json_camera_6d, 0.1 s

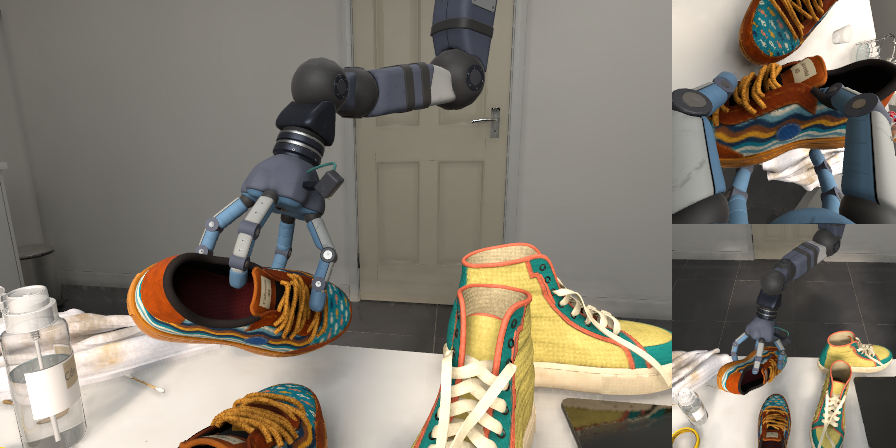R -93 66 535, -29 94 -18, -95 -25 20, 124, tips 0 -76 146, 52 0 145, -3 64 146, -64 2 147. Base. Camera 1073, -4 -97 -23
{"arm": {"position": [-0.093, 0.066, 0.535], "rotation": [-0.144, -0.228, -0.963, -0.947, -0.252, 0.201], "gripper": 0.124, "thumb": [0.000, -0.076, 0.146], "index": [0.052, 0.000, 0.145], "middle": [-0.003, 0.064, 0.146], "ring": [-0.064, 0.002, 0.147]}, "base": [0.000, 0.000, 0.000]}

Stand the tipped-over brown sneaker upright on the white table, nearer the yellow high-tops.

{"arm": {"position": [-0.081, 0.064, 0.542], "rotation": [-0.288, -0.371, -0.883, -0.918, -0.156, 0.365], "gripper": 0.109, "thumb": [0.000, -0.038, 0.146], "index": [0.013, 0.005, 0.135], "middle": [0.001, 0.016, 0.137], "ring": [-0.016, -0.008, 0.137]}, "base": [0.000, 0.000, 0.000]}
